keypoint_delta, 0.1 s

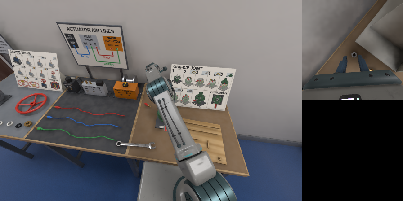R 82 691 766, 34 91 24, 57 0 -82, 34. Base. Camera 741, 0 75 66, 100 0 0

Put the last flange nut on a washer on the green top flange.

R503508500502500497497500504 B500500500
